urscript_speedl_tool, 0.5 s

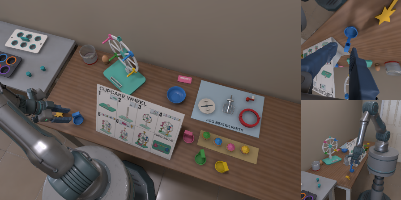R -452 1040 437, 52 82 21, -38 0 93, 38. Base. Camera 1161, -3 90 43, 100 3 0

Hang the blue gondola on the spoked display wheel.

speedl(in_tool([0.005, -0.002, 0.075, 0.00, 0.00, 0.00]), a=5)
rq_move(148)
set_base([0.000, 0.000, 0.000])
